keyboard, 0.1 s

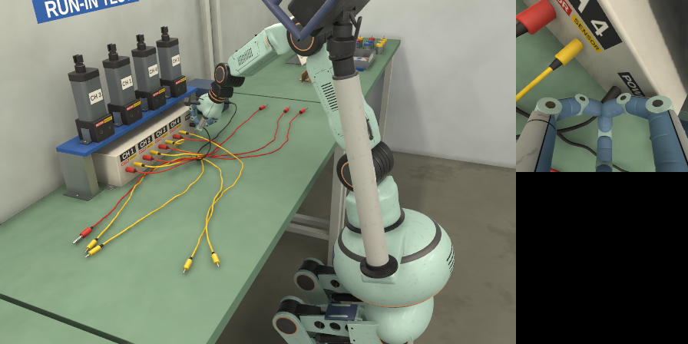R -225 590 1425, -51 80 31, 13 -29 95, 0, tips 0 -7 133, 8 3 128, -5 7 133. Base. Camera 631, -1 48 88, 100 3 0

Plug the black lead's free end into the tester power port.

> d2 s1 x1 thumb 0 -3 2 index 3 2 1 middle -2 3 2
